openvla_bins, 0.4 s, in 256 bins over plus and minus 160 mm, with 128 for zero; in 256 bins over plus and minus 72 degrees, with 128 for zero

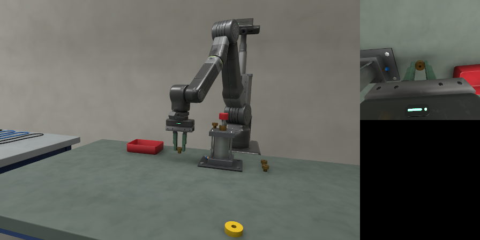R -2 116 918, -3 99 14, -96 -6 25, 24. Base. Camera 300, 3 -99 -14

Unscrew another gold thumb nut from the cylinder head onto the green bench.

126 151 131 127 162 132 1 128 128 128
